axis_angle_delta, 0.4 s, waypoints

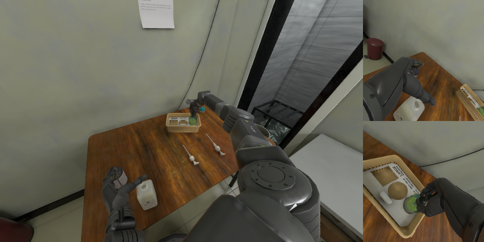R 565 -641 127, -1 1 -100, 93 -38 -1, 22, tips 15 27 125, 21 64 126, 4 63 125, -13 58 122, -28 60 109. L 356 -68 236, 57 -71 -42, -78 -62 0, 96, tips 15 12 123, 22 -106 124, 4 -106 126, -13 -107 121, -28 -102 104. Base. Head -42 38. Camera 65 -61 673, 57 -52 -63, -67 -74 1

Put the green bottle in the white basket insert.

right position: 0.0 0.0 -0.2; rotation: 0.12 0.90 0.43 0.1; gripper: 2.1; thumb: 0.1 0.0 0.0; index: 0.0 0.1 0.0; middle: 0.0 0.1 0.0
left position: 0.0 0.0 0.0; rotation: 0.96 0.29 -0.03 0.1; thumb: 0.0 0.0 0.0; middle: 0.0 0.0 0.0; little: -0.1 -0.3 -0.2
base: 0.0 0.0 0.0
